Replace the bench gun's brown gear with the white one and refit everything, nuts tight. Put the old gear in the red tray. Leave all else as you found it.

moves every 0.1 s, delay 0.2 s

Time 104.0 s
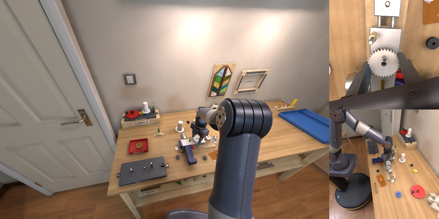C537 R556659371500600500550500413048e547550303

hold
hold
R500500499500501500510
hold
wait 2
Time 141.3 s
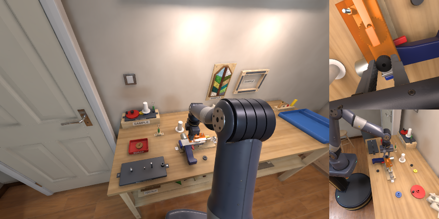C537 R544650369500600500485500401026e542546297

R500499500499559501500
R500499500500559501500
R500499499500559501500
R500500499500560501500
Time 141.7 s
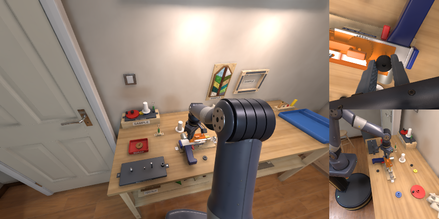C537 R544650369501600500413501450026e542546298

R500500499500559501500
R500500499500559501500
R500500499500559501500
R500500499500559501500
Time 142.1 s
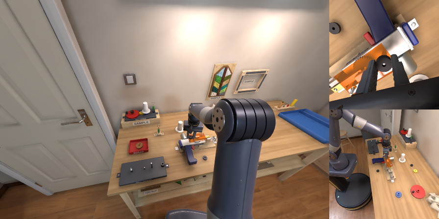C537 R544651369501600500407501538026e542546298

R500500500500560501500
R500500500500560501500
R500500500501559501500
R500500500501559501500
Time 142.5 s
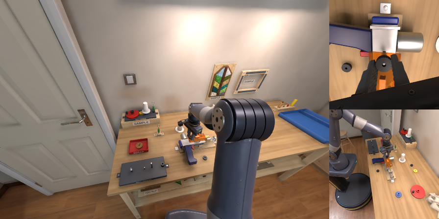C537 R544651369501600499462501592026e542547298

R500500500501559501500
R500500500501558501500
R500500500501559500500
R500500500500559500500
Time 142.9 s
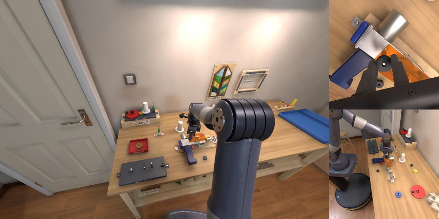C537 R544651369500600499557500582026e542547298

R500500500500555500500
R500500500500534500500
R500500500500512500500
hold
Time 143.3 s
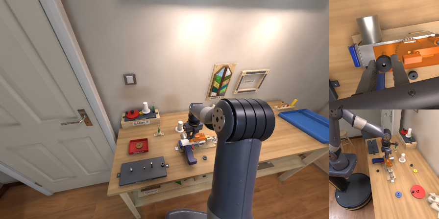C537 R544651369500600500598500521026e542547298

hold
R500500500500500500500
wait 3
R500500500500474500510
R500500500501449500505
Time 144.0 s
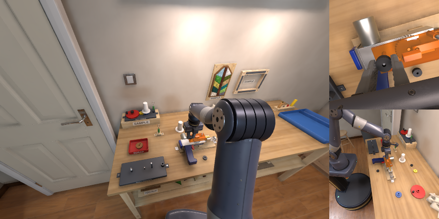C537 R544651369500600500598500519026e542547298

R500499500501440500500
R501499499500440500500
R501499499500440500500
R501499499500441500500
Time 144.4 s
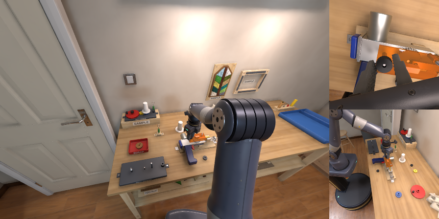C537 R544651369500600500562500579031e542547298

R500499499501441500500
R500500499501441500500
R501499499500441500500
R501499499500441500500
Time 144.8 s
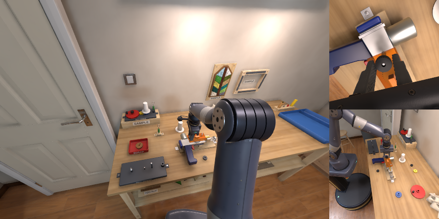C537 R544651369500600500476500597031e542546298

R500500499501441500500
R500500499501441500500
R500499499500440499500
R501499500500441499500
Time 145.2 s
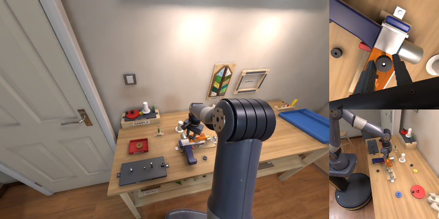C537 R544651369500600500409500542031e542546297

R501499500500441500500
R501499499500441500500
R500499499501441500500
R500499499501441500500
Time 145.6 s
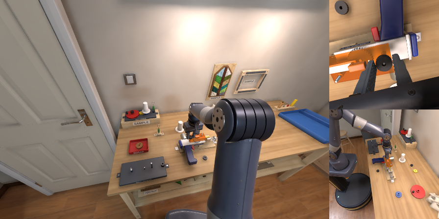C537 R544650369500600500411500455031e542547298

R500500499500442500500
R501500499500441500500
R501499499501441500500
R501499499501441500500
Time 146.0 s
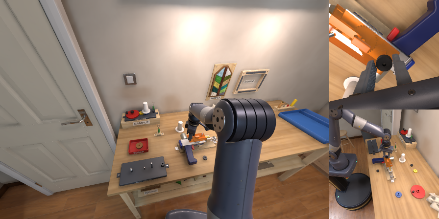C537 R544651369500600500480500402031e542547298

R500499499500441500500
R500499499500441499500
R500499499501441500500
R500500500501445500469
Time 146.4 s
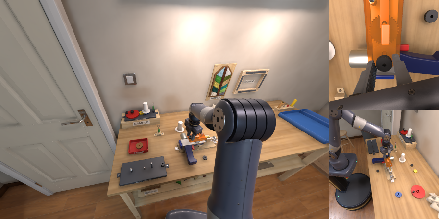C537 R544650369500600499555500416031e542547298

R501500500500466500500
R500500500500488500500
hold
hold
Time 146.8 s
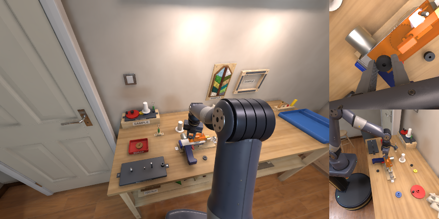C537 R544650369500600499597500477026e542547298

hold
R500500500500525500500
R500500500500550500500
R500500500500559500500
R500500500500560500500
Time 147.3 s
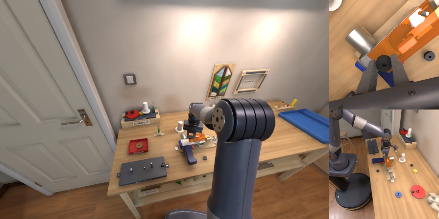C537 R544650369500600500588500453026e542547298

R500500500500561500500
R500500500500560500500
R500500500500560501500
R500500500500560501500
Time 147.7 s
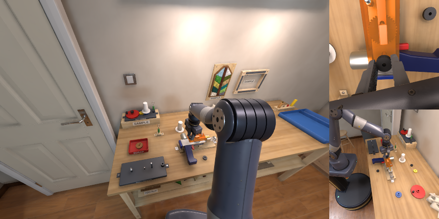C537 R544650369500600500519500402026e542546298

R500500500500560501500
R500500500500560501500
R500500500499560501500
R500500500499560501500
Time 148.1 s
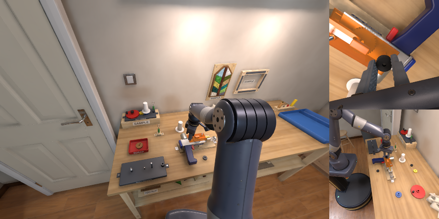C537 R544650369500600500435500424026e542546297

R500500500500560501500
R500500500500560501500
R500500500500560501500
R500500500500560501500
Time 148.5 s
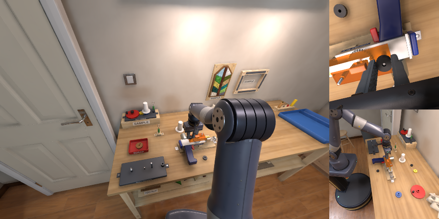C537 R544650369501600500400501504026e542546298

R500500500500560501500
R500500500500560501500
R500500500500560501500
R500500500501559501500
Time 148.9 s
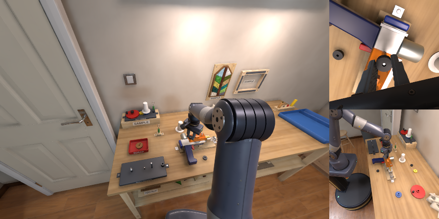C537 R544650369501600500442501581026e542547298

R500500500501558501500
R500500500500559501500
R500500500500560500500
R500500500500559500500
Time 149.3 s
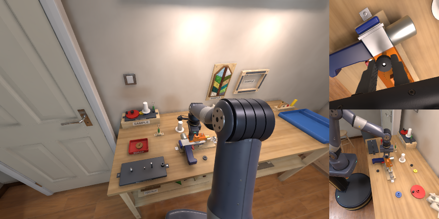C537 R544650369500600499527500596026e542547298

R500500500500559500500
R500500500500555500500
R500500500500535500500
hold
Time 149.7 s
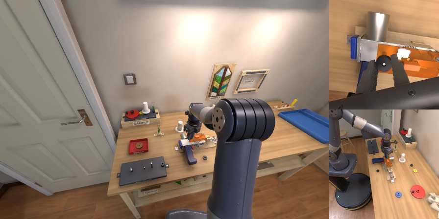C537 R544651369500600500592500539026e542547298

hold
hold
R500500500500475500510
R500500500500450500505
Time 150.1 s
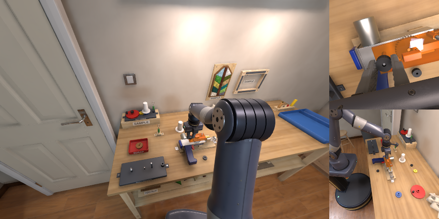C537 R544651369500600500598500520026e542547298

R500500499500441500500
R501499499500441500500
R501499499501442500500
R501500499501442500500
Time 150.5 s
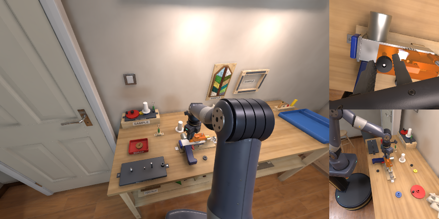C537 R544651369500600500570500571031e542547298

R500499499500442500500
R500499499500441500500
R500500499500441500500
R501500499500441500500
